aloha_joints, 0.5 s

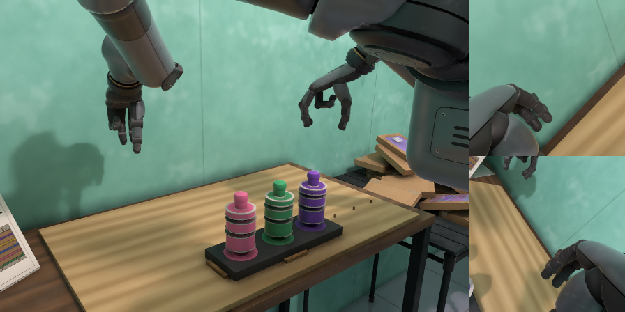R joints 8 37 -12 142 35 -94 20, 466 -185 239, 1 0 -100, 92 38 1, 60, tips 16 8 123, 27 85 124, 6 85 125, -13 40 67. L joints 97 61 -112 95 71 -31 55, 694 174 211, 0 0 -100, -96 26 0, 60, tips 17 -9 123, 27 -85 124, 6 -85 125, -13 -40 66. Torso joints 686. Camera -79 561 447, 72 -63 -31, -66 -75 0
[1.691, 1.065, -1.956, 1.663, 1.246, -0.547, 0.959, 0.62, 0.017, -0.009, 0.123, 0.027, -0.085, 0.124, 0.006, -0.085, 0.125, -0.013, -0.040, 0.066, 0.133, 0.638, -0.207, 2.475, 0.607, -1.643, 0.357, 0.62, 0.016, 0.008, 0.123, 0.027, 0.085, 0.124, 0.006, 0.085, 0.125, -0.013, 0.040, 0.067, 0.686]

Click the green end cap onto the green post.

[1.691, 1.065, -1.957, 1.664, 1.243, -0.549, 0.962, 0.62, 0.017, -0.009, 0.123, 0.027, -0.085, 0.124, 0.006, -0.085, 0.125, -0.013, -0.040, 0.066, 0.107, 0.646, -0.185, 2.478, 0.611, -1.636, 0.342, 0.62, 0.016, 0.008, 0.123, 0.027, 0.085, 0.124, 0.006, 0.085, 0.125, -0.013, 0.040, 0.067, 0.686]
